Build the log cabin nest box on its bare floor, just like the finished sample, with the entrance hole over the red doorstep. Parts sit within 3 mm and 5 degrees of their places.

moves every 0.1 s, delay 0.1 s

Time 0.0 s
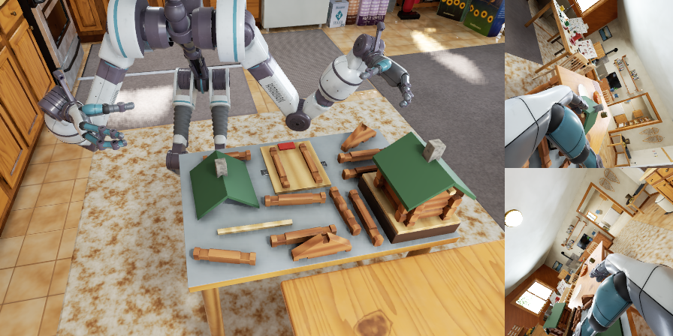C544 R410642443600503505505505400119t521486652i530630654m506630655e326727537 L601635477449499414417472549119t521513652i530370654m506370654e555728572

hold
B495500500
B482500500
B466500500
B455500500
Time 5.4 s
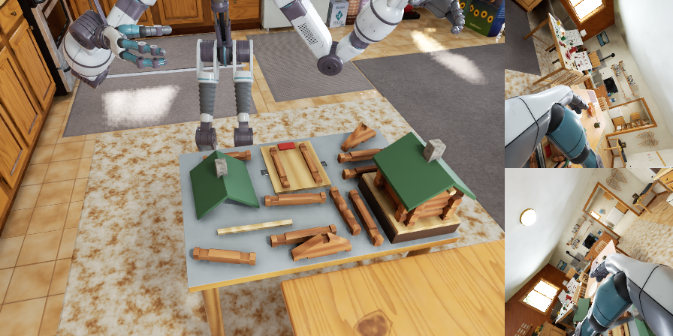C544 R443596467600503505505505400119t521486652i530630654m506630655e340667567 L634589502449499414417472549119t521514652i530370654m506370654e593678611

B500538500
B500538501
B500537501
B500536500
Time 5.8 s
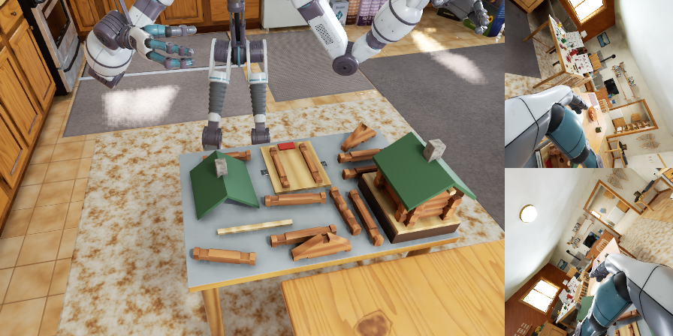C544 R462596467600503505505505400119t521486652i530630654m506630655e361667566 L653589501449499414417472549119t521514652i530370654m506370654e614678610

B500535500
B500534500
B500531500
B500528500
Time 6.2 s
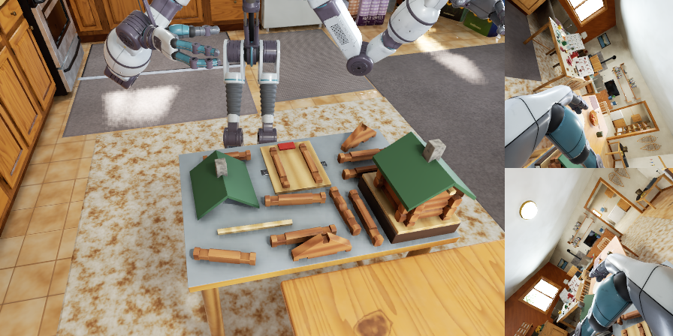C544 R476596466600503505505505400119t521486652i530630654m506630655e373667565 L667589501449498414417472549119t521514652i530370654m506370654e625678610

B500526500
B500523500
B500519500
B500516500
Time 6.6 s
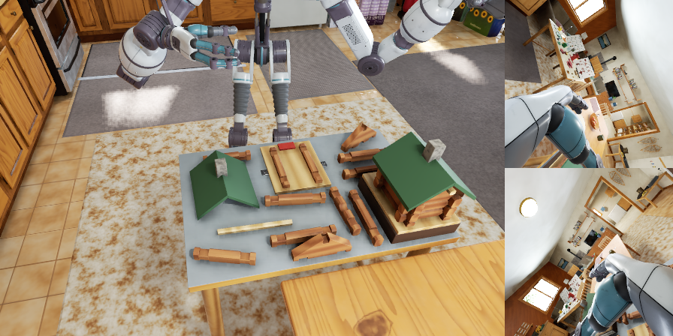C544 R488596466600503505505505400119t521486652i530630654m506630655e386667565 L679589501449498414417472549119t521514652i530370654m506370654e639678610

B500513500
B500509500
hold
hold
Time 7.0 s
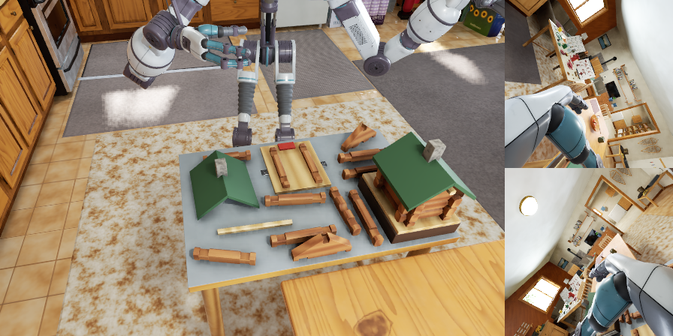C544 R493596466600503505505505400119t521486652i530630654m506630655e390667565 L684589500449498414417472549119t521514652i530370654m506370654e643678609

hold
hold
hold
hold
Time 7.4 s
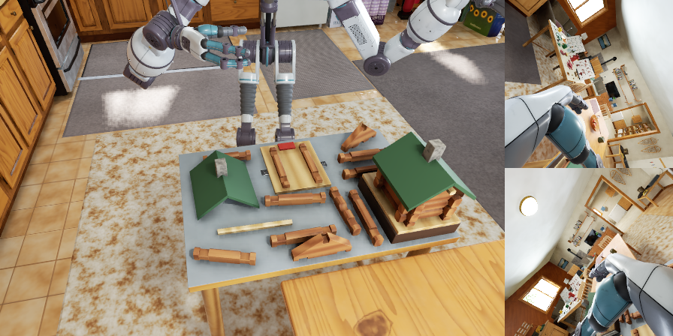C544 R493596466600503505505505400119t521486652i530630654m506630655e390667565 L684588500449498414417472549119t521514652i530370654m506370654e643678609

R500500500499500502500 L495502496500501499500t500497501i500503501m500503500
R498500500497499504500 L487504491501502498500t500494501i500506501m500507500
R496499499496498507500 L478507486501504496500t500491501i500509501m500510500
R495500499494498510500 L470511481501505494500t500490500i500510500m500511500
